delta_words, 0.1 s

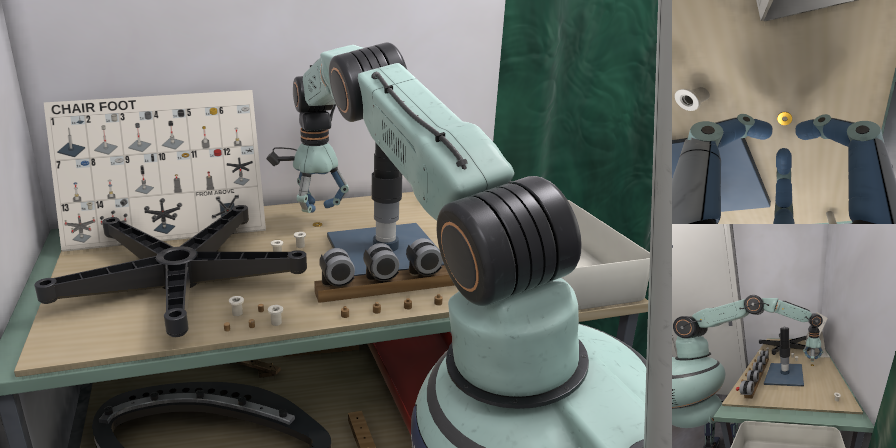R -50 527 1293, 0 100 0, 46 0 89, 29, tips 0 -23 133, 20 11 132, -20 11 132. Base. Camera 581, -1 40 92, 100 2 0

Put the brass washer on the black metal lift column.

R down 3 open 1t500500500i500500500m501500500 B500500500
